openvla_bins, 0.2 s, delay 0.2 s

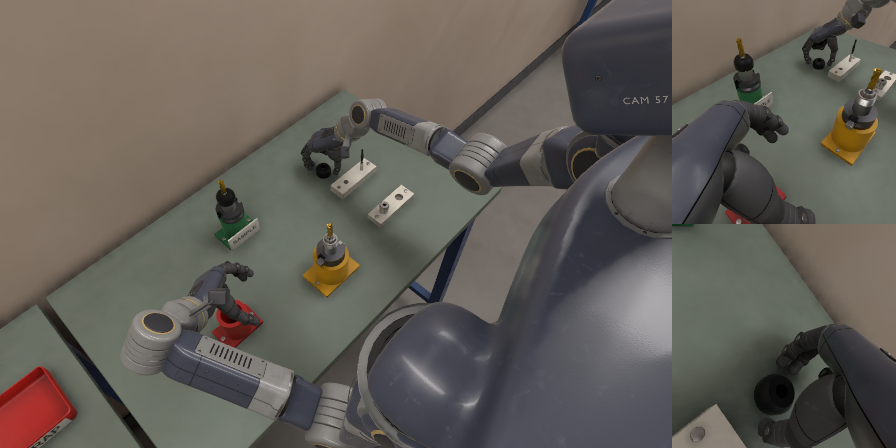R -35 -152 1252, 1 58 82, -95 -26 20, 55, tips 15 12 124, 23 82 126, 6 82 125, -10 40 67, -21 39 60. L -161 134 859, 56 33 76, 28 79 -55, 81, tips 15 1 124, 23 -95 126, 6 -94 126, -10 -41 66, -22 -39 59. Base. Camera 962, -1 -57 -82

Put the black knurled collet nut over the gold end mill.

128 128 128 128 128 128 149 128 128 128 128 128 128 128 128 128 128 128 127 128 128 128 128 128 128 128 128 128 214 128 128 128 128 128 128 128 128 128 128 128 128 128 128 128 128 128 128
